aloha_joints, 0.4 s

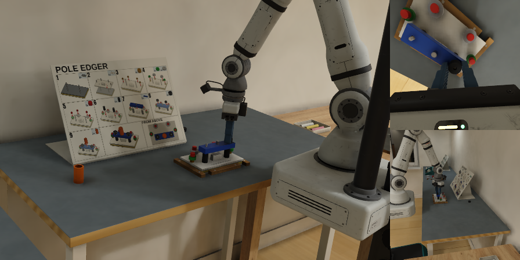R joints -19 18 137 -1 25 164, 392 111 86, 0 0 -100, 58 -81 0, 26. Torso joints 510. Base. Camera -563 1262 614, 65 -68 -33, -70 -71 8
[-0.325, 0.313, 2.392, -0.009, 0.438, 2.855, 0.23, 0.510, 0.000, 0.000, 0.000]

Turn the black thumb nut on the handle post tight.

[-0.326, 0.313, 2.395, -0.010, 0.436, 2.742, 0.35, 0.510, 0.000, 0.000, 0.000]
